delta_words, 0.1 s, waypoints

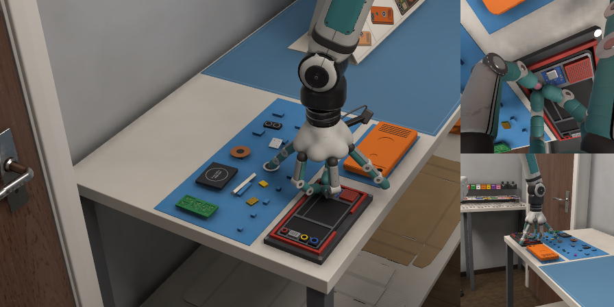R 116 857 1119, 0 100 -1, -37 0 -93, 12, tips 0 -14 133, 105 -35 136, 8 11 133, -9 12 133, -108 -35 134. Base. Camera 874, -4 57 82, 100 6 0

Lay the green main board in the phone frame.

R right 0 tipaway 0 open 1t500499500i506498494m500499500r500499500l497499497 B500500500
